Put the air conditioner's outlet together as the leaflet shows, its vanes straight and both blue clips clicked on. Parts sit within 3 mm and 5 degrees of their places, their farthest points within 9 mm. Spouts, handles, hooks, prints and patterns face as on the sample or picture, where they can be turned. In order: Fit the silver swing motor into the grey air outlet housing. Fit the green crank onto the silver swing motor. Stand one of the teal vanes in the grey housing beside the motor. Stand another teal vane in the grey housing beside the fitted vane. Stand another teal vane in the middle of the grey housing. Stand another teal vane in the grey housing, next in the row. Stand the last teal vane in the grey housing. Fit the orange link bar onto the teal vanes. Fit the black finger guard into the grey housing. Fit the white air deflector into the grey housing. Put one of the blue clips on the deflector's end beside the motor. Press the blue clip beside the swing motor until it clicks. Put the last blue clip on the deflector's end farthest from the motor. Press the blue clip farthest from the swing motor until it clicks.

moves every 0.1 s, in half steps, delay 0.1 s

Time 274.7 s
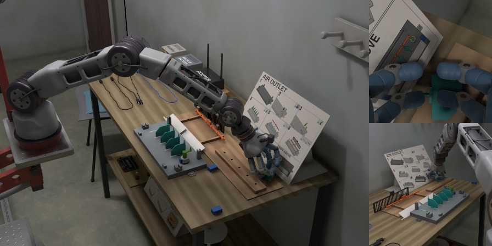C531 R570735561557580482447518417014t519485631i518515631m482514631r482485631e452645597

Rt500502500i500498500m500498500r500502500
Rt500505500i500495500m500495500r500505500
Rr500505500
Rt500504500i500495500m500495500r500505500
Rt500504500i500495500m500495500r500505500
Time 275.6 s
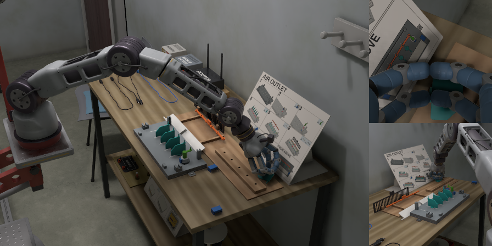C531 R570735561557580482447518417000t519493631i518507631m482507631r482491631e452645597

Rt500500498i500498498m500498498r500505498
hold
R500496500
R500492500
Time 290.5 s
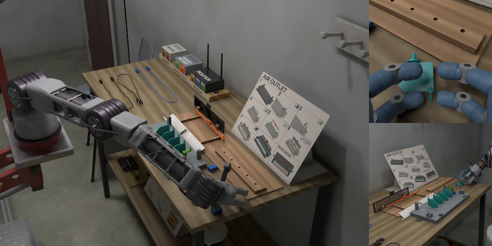C531 R533738536539563567587500450015t519485631i518515630m482514630r482484630e439679554

Rm500501501
hold
Rt500503500i500497500m500497500r500503500
R500504500t500505500i500495500m500496500r500505500
Rm500495500
Rt500504500i500495500m500496500r500504500
Rt500503500i500495500m500496500r500504500
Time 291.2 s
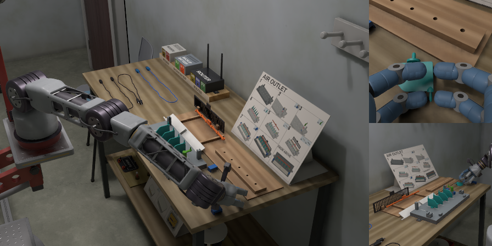C531 R533738536539563567587500450006t519489631i518511630m482511630r482488630e439679554

Rt500503500i500495500m500496500r500504500
Rt499504500i500495500m500496501r500504501
Rt499504500m500496501r500504501
Rt500502500i500499500m500499501r500502501
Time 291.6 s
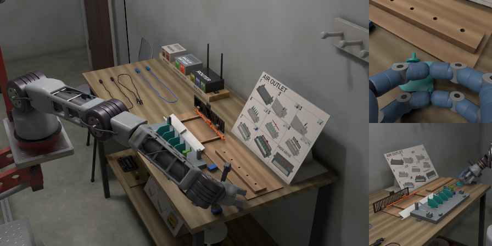C531 R533738536539563567587500450000t519493631i518506631m482507630r482492630e439679554

Rt500501498i500497497m500498498r500502498
R499502502i500497497
R499498502
R500486500
R500472500r500502499
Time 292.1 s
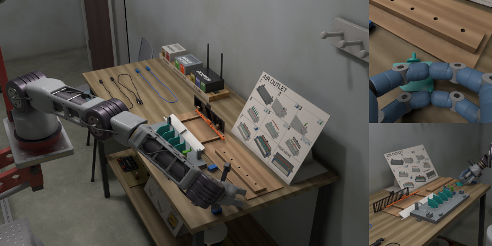C531 R533738536539563567587500450000t518493630i518506630m482507630r482492630e439678554

R500470500
R500478500
R500488500
hold
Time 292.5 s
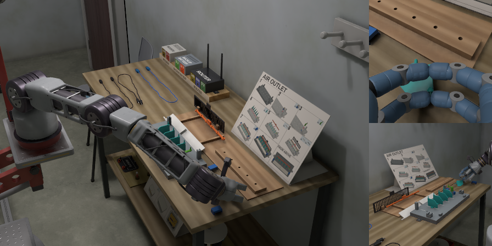C531 R533733536539563567587500450000t518493630i518506630m482507630r482492630e439675555

hold
hold
R500506500
R500512500
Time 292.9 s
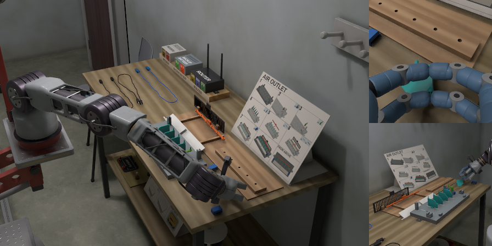C531 R533732536539563567587500450000t518493630i518506630m482507630r482492630e439675555

R500520500
R500524500
R500524500
R500518500
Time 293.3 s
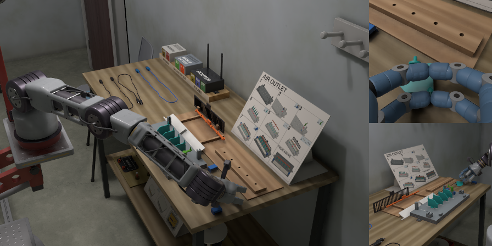C531 R533737536539563567587500450000t518493630i518506630m482507630r482492630e439677554

hold
hold
hold
Rt500501499i500498499m500498499
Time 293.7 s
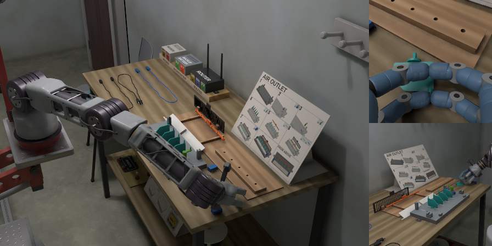C531 R533738536539563567587500450000t518493630i518506630m482507630r482492630e439678554

Rt500498500i500501500m500501500r500499500
Rt500494500i500507500m500506500r500495500
Rt500492502i500510501m500508501r500492501
Rt500493501m500508501
hold
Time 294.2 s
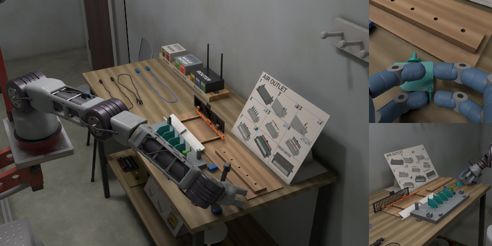C531 R533738536539563567587500450010t518486631i518512630m482513630r482487630e439678554

Rr500497500
hold
Rm500501500
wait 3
R500488500
R500474500t500502499i500499499m500499500r500501500
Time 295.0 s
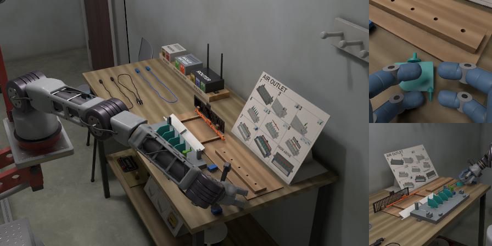C531 R533738536539563567587500450016t518483631i518516631m482516630r482484630e439678554

R501462498
R501462498499500502500t500501500i500499500
R501474498
R500488500
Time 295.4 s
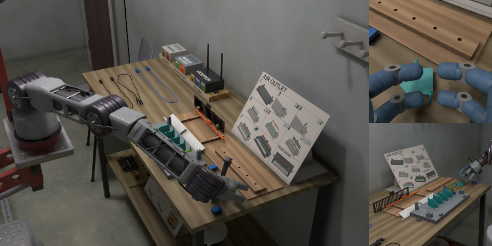C531 R533732536539563567587500450014t518485630i518515630m482515630r482484630e439675555

hold
hold
hold
R499510502500502500500
R499522502500504500500
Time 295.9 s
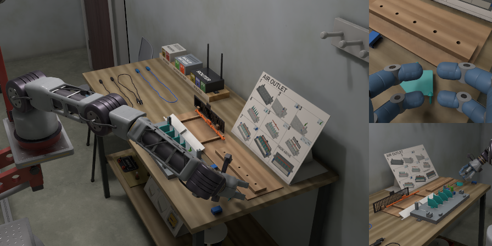C531 R533730536539564567587500450014t518485631i518515631m482515630r482484630e439674555

R499534502
R499540502500502500500
R499532502500502500500
R500518500
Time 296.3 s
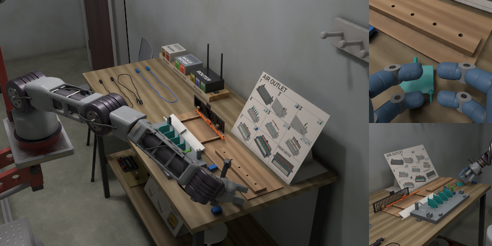C531 R533736536540563566586500448014t518485631i518515631m482515630r482484630e439674555

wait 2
R500502500m500500501r500501501
R500500500
hold
R500502500t500502500i500498500m500499500r500502500
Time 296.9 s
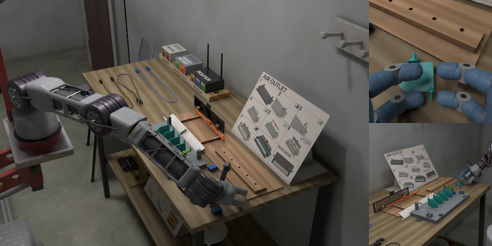C531 R533738536540564566585500448014t518485631i518515631m482515631r482485631e439675555

Rt500505500i500495500m500495500r500505500
Ri500495500r500505500
Rt500504500i500495500m500495500r500505500
Rt500504500i500495500m500495500r500505500
Rt500504500i500495500m500495500r500505500
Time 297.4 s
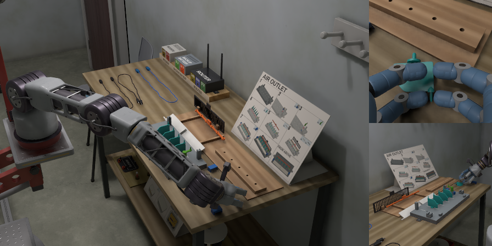C531 R533738536540564566585500448004t518490631i518510631m482510631r482489631e439675555

R500502500t500504500i500495500m500495500r500505500
Rt500502500i500499500m500498500r500502500
Rt500501498i500497497m500497498r500503498
Ri500497497
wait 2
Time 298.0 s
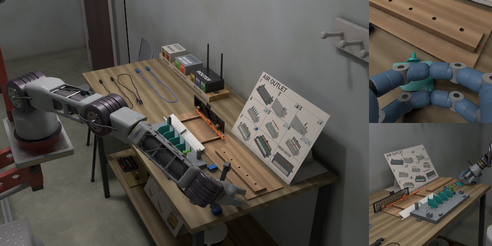C531 R533738536540564566585500448000t518493630i518506630m482507631r482492631e439675555

hold
R500500500
R500496500
R500486500
R500474500
R500470500
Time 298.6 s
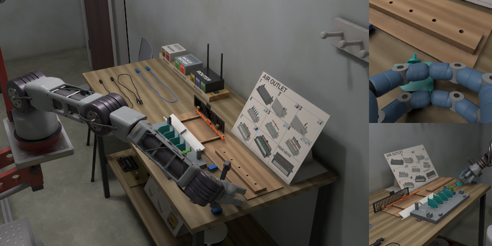C531 R533736536540563566585500448000t518493630i518506630m482507630r482492631e439674555

R500478500
R500488500
hold
R500498500
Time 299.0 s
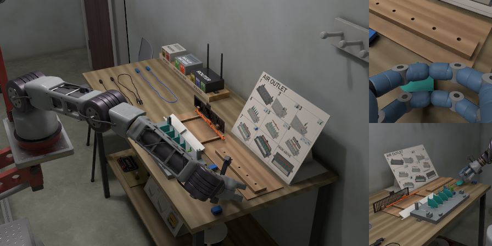C531 R533733536540563566585500448000t518493630i518506630m482507630r482492631e438671555

hold
hold
R500502500
R500506500
